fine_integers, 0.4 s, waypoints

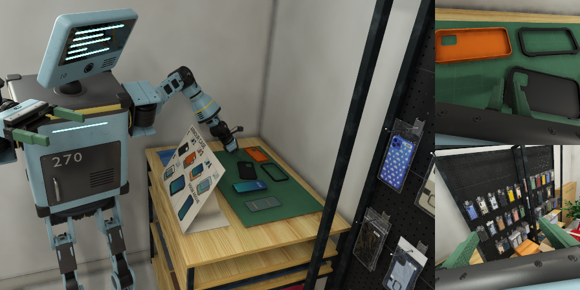R 450 -103 567, 74 67 -7, 67 -74 -3, 110. L 0 798 42, 33 57 -76, 86 -51 -1, 15. Base. Camera 1180 -206 884, -73 52 -45, 55 83 6
45049,-10282,56734,-18626,-6838,-17180,11000,5,79824,4217,-23026,-13166,-8550,1478,0,0,0

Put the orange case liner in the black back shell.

45090,-10317,56736,-18626,-6833,-17176,11000,1656,83499,6558,-22563,-14899,-7453,1478,0,1,0
